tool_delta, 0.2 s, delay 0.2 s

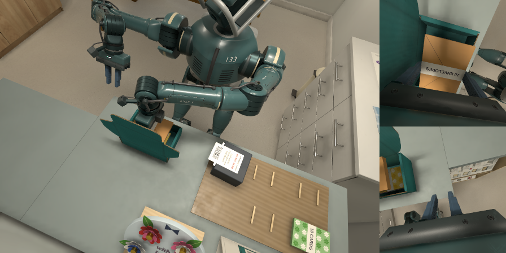R -239 616 514, -16 91 -38, -93 -1 37, 26. L -74 639 339, -1 100 0, 37 0 93, 96. Base. Camera 741, 9 88 47, 99 -10 0

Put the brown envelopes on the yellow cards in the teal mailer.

R500500500 L504494544500500500490 B500500500
